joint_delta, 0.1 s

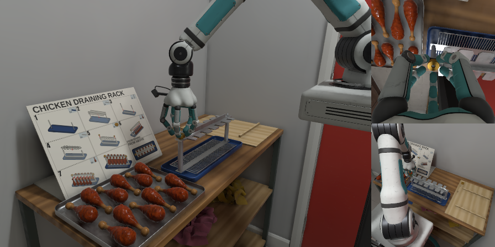R joints -35 36 102 0 41 170, 501 313 943, 0 0 -100, -70 -71 0, 34, tips 0 -26 147, 24 -8 147, 14 19 145, -15 21 146, -24 -8 147. Torso joints 745. Base. Camera -10 964 1234, 57 -76 -30, -80 -60 2

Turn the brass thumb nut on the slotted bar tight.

R500498504500500500509t500501500i500500500m505506503r497504502l500500500 B500500500
